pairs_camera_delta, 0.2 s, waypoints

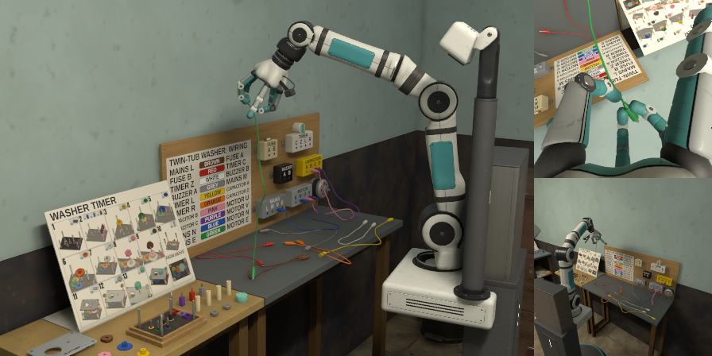R -52 -205 1890, -58 74 33, -77 -64 7, 19, tips 0 -17 132, 113 -37 129, 11 14 133, -11 14 133, -112 -36 130. Base. Camera 721, 0 -97 -22

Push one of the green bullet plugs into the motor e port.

position x=+0 y=+0 z=+0 rotation rx=-0.1 ry=-0.1 rz=+0.0 grip=-15 thumb thumb_x=+0 thumb_y=+0 thumb_z=+0 index index_x=+0 index_y=+0 index_z=+0 middle middle_x=-15 middle_y=+0 middle_z=-6 ring ring_x=+15 ring_y=-2 ring_z=-7 little little_x=-1 little_y=+0 little_z=-2 | base forward=+0 left=+0 turn_left=+0.0
